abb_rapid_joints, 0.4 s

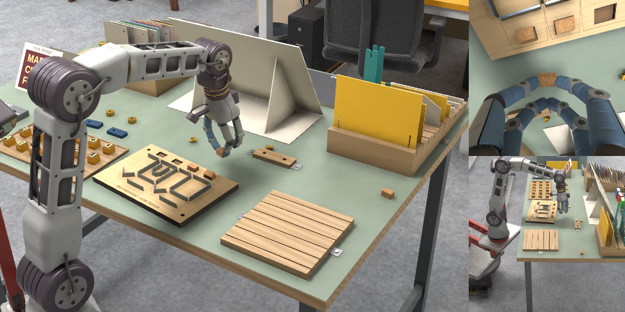R joints -15 8 96 -1 68 -82, 803 122 904, 15 1 -99, -13 99 -1, 21, tips 18 -18 146, 18 20 146, -18 6 146, -18 -5 146. Torso joints 111. Base. Camera 124 -1143 1758, 41 74 -53, 87 -50 -3
MoveAbsJ [-14.5,7.9,96.1,-1.5,67.6,-82.5], vmax, fine, tool0;
g_MoveTo 21.2;
Set_thumb [18.4,-17.6,146.2];
Set_index [18.4,19.6,146.1];
Set_middle [-18.4,5.5,146.4];
Set_ring [-18.4,-5.5,146.4];
Set_torso [110.7];
Set_base [0.0,0.0,0.0];

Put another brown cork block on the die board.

MoveAbsJ [-25.2,0.5,105.7,-1.2,65.4,-82.9], vmax, fine, tool0;
g_MoveTo 6.7;
Set_thumb [18.4,-9.5,143.7];
Set_index [18.4,6.9,141.8];
Set_middle [-18.4,-8.5,139.8];
Set_ring [-18.4,8.6,139.8];
Set_base [-0.1,0.1,0.0];
